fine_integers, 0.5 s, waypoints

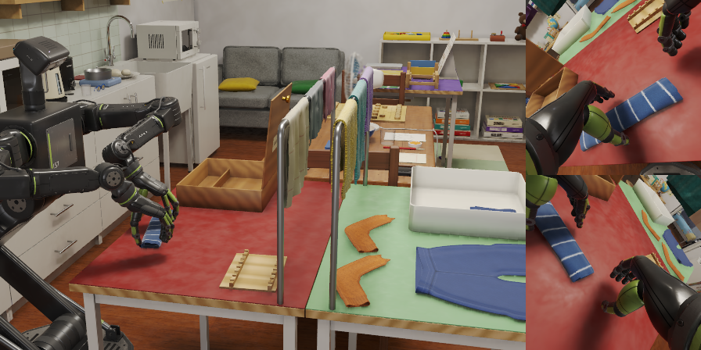R 471 -226 834, 0 0 -100, 76 65 0, 50, tips 15 14 125, 21 79 126, 4 80 125, -12 80 122, -27 82 109. L 415 -53 825, 1 -1 -100, -98 -22 -1, 87, tips 15 4 125, 21 -96 127, 4 -99 125, -12 -98 122, -28 -101 104. Base. Camera 1137 -1747 1527, -22 93 -30, 97 22 -1
47065,-22566,83416,-13217,-28467,5,5036,1530,1406,12457,2096,7929,12554,404,7956,12532,-1242,8006,12154,-2698,8216,10934,41468,-5304,82501,24521,-19631,216,8661,1500,393,12453,2072,-9611,12701,412,-9925,12540,-1249,-9831,12160,-2802,-10114,10405,0,0,0

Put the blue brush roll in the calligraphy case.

47054,-22556,83422,-13216,-28468,5,5033,1532,1373,12456,2101,7940,12552,400,8005,12529,-1248,8044,12150,-2713,8289,10935,41481,-5319,79862,24528,-19627,220,8337,1500,193,12453,2062,-10229,12520,412,-9525,12540,-1252,-9655,12164,-2795,-9676,10654,-5,1,0
